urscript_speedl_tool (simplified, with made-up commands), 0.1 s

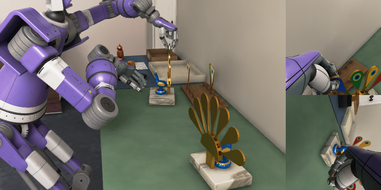R -22 442 1216, 68 64 -36, 34 16 93, 4, tips 15 37 124, 21 56 125, 4 56 125, -12 57 122. L 114 298 1358, 9 100 -1, -99 9 10, 0, tips 15 -39 124, 24 -54 125, 6 -54 125, -10 -42 56. Base. Camera 1371, -1 36 93, 100 2 0

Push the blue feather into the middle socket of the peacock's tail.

right: speedl(in_tool([0.000, 0.000, 0.000, 0.00, 0.00, 0.00]), a=5)
right: rq_move(243)
right: set_thumb([0.000, 0.000, 0.000])
right: set_index([0.000, 0.000, 0.000])
right: set_middle([0.000, 0.000, 0.000])
right: set_ring([0.000, 0.000, 0.000])
left: speedl(in_tool([0.000, 0.000, 0.000, 0.00, 0.00, 0.00]), a=5)
left: rq_move(255)
left: set_thumb([0.000, 0.000, 0.000])
left: set_index([0.000, 0.000, 0.000])
left: set_middle([0.000, 0.000, 0.000])
left: set_ring([0.000, 0.000, 0.000])
set_base([0.000, 0.000, 0.00])
